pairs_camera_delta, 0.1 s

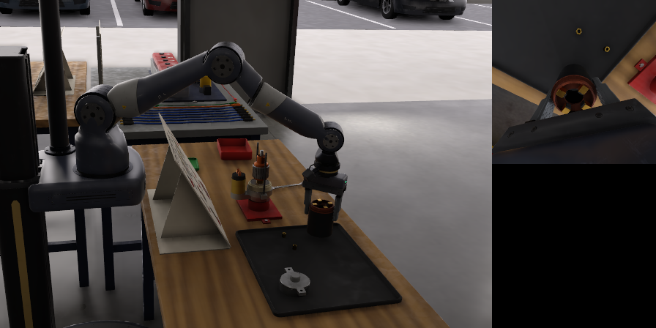R 210 136 1592, -6 93 37, -91 -20 37, 71. Base. Camera 783, 4 -93 -36

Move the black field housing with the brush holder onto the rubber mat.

position x=+0 y=+15 z=+7 rotation rx=-0.1 ry=+0.1 rz=-0.2 grip=-10 | base forward=+0 left=+0 turn_left=+0.0
